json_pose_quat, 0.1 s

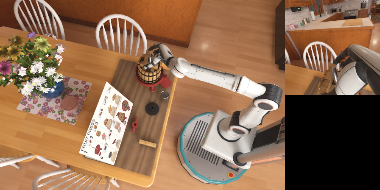R 732 -64 1043, 67 17 -73, 26 -96 1, 72, tips 21 3 177, 21 129 178, 9 64 89, -14 61 80, -31 59 73. Base. Camera 429 574 2086, 19 -35 -92, -88 -47 0
{"arm": {"position": [0.732, -0.064, 1.043], "rotation": [0.043, -0.920, -0.126, -0.368], "gripper": 0.072, "thumb": [0.021, 0.003, 0.177], "index": [0.021, 0.129, 0.178], "middle": [0.009, 0.064, 0.089], "ring": [-0.014, 0.061, 0.080], "little": [-0.031, 0.059, 0.073]}, "base": [0.000, 0.000, 0.000]}

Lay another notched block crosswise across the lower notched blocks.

{"arm": {"position": [0.732, -0.065, 1.042], "rotation": [0.043, -0.920, -0.125, -0.369], "gripper": 0.074, "thumb": [0.021, 0.001, 0.177], "index": [0.021, 0.131, 0.178], "ring": [-0.015, 0.061, 0.079], "little": [-0.030, 0.058, 0.073]}}
